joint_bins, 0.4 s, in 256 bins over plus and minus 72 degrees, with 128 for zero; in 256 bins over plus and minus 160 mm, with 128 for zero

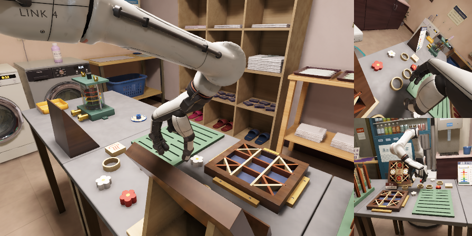R joints 7 21 89 7 96 -146, 594 54 82, 6 -1 -100, -15 99 -2, 59, tips 22 26 177, 34 107 178, 9 107 178, -14 57 94, -30 55 85. Torso joints 303. Base. Camera 237 -324 416, 64 65 -40, 71 -71 -2

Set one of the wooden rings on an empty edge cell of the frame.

114 132 124 118 142 114 109 127 128 128 128 127 128 128 127 128 128 128 128 128 128 128 128 128 128 128
